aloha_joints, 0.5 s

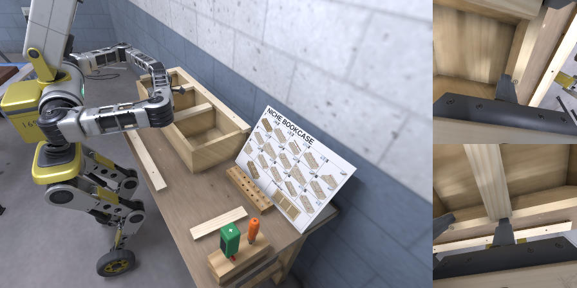R joints 95 17 -96 98 94 -85 72, 403 -8 156, 0 0 -100, 17 -99 1, 0. L joints 84 38 -87 108 85 -90 -10, 410 122 132, 0 0 -100, -99 -16 0, 0. Torso joints 352. Base. Camera 267 -936 810, 29 69 -66, 93 -38 1
[1.463, 0.656, -1.525, 1.891, 1.487, -1.577, -0.174, 0.00, 1.653, 0.288, -1.668, 1.717, 1.634, -1.491, 1.251, 0.00, 0.352, 0.000, 0.000, 0.000]

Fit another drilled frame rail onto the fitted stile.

[1.460, 0.661, -1.524, 1.920, 1.488, -1.580, -0.152, 0.00, 1.648, 0.265, -1.663, 1.641, 1.636, -1.498, 1.199, 0.00, 0.352, 0.000, 0.000, 0.000]
